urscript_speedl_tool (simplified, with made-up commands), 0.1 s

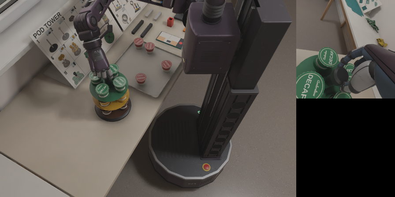R -158 775 619, 1 100 1, 39 0 -92, 11, tips 2 22 105, 25 55 105, 6 38 59, -8 35 52, -18 34 47. Base. Camera 999, 0 83 55, 100 0 0

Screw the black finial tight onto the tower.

speedl(in_tool([0.000, 0.000, 0.000, 0.00, 0.00, 0.00]), a=5)
rq_move(255)
set_thumb([0.000, 0.000, 0.000])
set_index([-0.022, 0.002, -0.001])
set_middle([0.000, 0.000, 0.000])
set_ring([0.000, 0.000, 0.000])
set_little([0.000, 0.000, 0.000])
set_base([0.000, 0.000, 0.00])
